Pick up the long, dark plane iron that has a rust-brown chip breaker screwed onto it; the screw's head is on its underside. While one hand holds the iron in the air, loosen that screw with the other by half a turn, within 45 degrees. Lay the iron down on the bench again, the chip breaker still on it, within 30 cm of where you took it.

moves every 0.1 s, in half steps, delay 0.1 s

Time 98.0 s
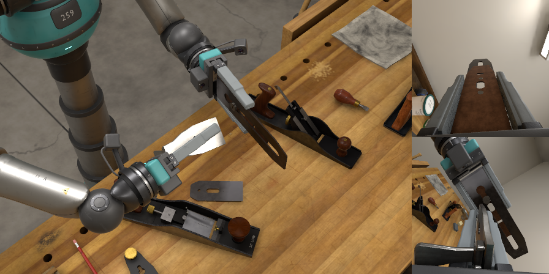C553 R496676384574501567540419457011e392664373 L510670386546495411502400506052e474716491

R496504493
hold
hold
hold
R499496504512500507500
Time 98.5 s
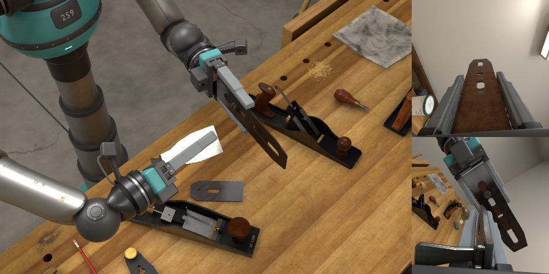C553 R495677381574502567540419457011e392665373 L510670386546495411502400506052e474716491

R500492508524500514500
R501490510536498519500
R501486512548498525500e498502501
R502484514558498530500e494500500
R502482514562500533500e487502497
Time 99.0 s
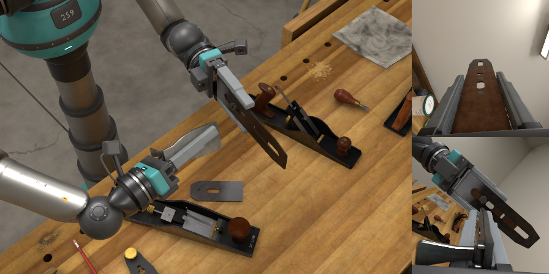C553 R495675384574493567553445435011e392666373 L510670386546495411502400506052e474716491

R502482516563498535500e485504498
R502482516563498535500e482500496
R504484515565498535500e482498496
R506486515560498532500
R512490513536500519500
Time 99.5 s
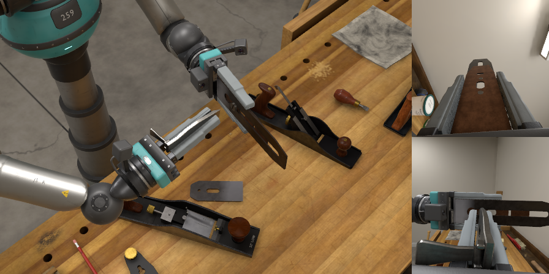C553 R496670388578479559562511422011e388666372 L510670386546495411502400506052e474716491

R516496512512500507500
R515498511502500501500
R510500506
hold
hold
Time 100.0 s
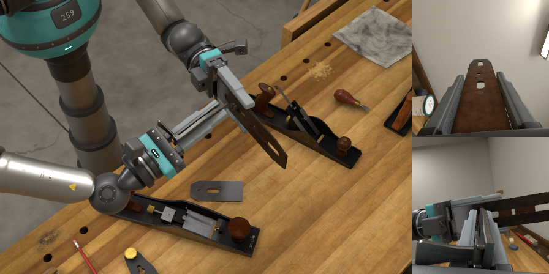C553 R500670391580478556560523424011e388667372 L510670386546495411502400506052e474716491

hold
R502498501501502498500
R505494503500502494500
R505494505500504492500
R505492503502504491500
R502494501502502493500
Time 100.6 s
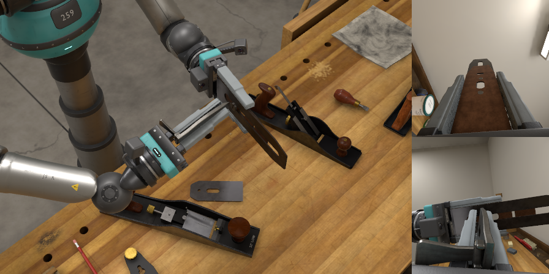C553 R501669391580474555560521423011e389668373 L510670386546495411502400506052e474716491

R502496501501502496500
hold
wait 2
R500500500
R502500501
R505500503
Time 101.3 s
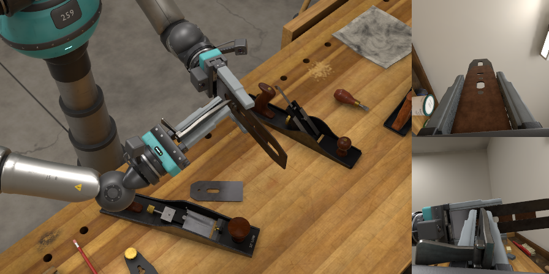C553 R501668391580471553559519422011e390670374 L510670386546495411502400506052e474716491

R505500503
R503500503
R503498503
R503498503
R505498505
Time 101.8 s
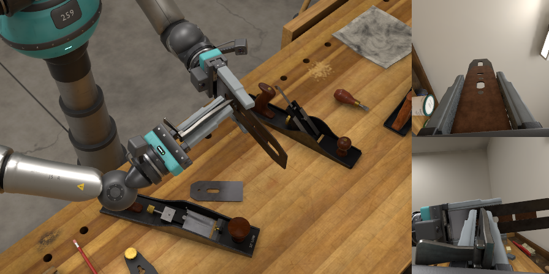C553 R502668392580471553559519422011e390670374 L511670386546495411502400506052e474716491

R500500500 L500498500
hold
R498498501
hold
hold
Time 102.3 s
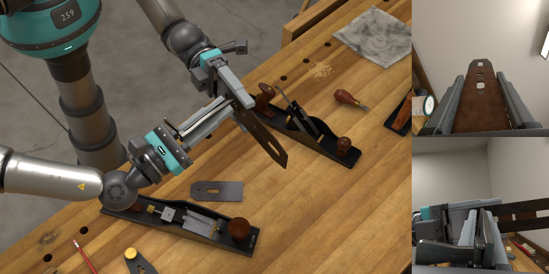C553 R502668392580471553559519422011e391670374 L511670386546495411502400506052e474716491

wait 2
R501500502
R502500501
R503500503
R505500503
R505500505
R500500500 L500498500
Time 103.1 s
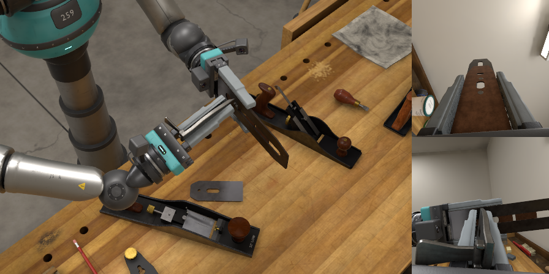C553 R503668392579471553559519422011e391670374 L511670386546495411502400506052e475715491

R498498501
R498498501
hold
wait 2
R503500503
R507500504
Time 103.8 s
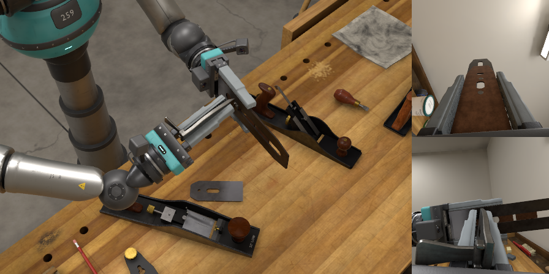C553 R503668392579471553559519422011e391671374 L511670386546495411502400506052e475715491

R509500502 L498500501
hold
R506498498
R505498497
R507500496
